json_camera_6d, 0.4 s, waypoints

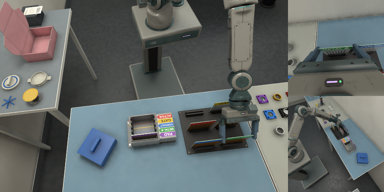R 363 159 672, 11 96 24, -99 12 -1, 110. Camera 777, -5 -48 -88
{"arm": {"position": [0.363, 0.159, 0.672], "rotation": [0.036, 0.241, -0.970, -0.993, 0.117, -0.008], "gripper": 0.110}}

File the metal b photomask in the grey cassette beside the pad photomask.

{"arm": {"position": [0.363, 0.159, 0.673], "rotation": [0.030, 0.236, -0.971, -0.993, 0.120, -0.002], "gripper": 0.088}}
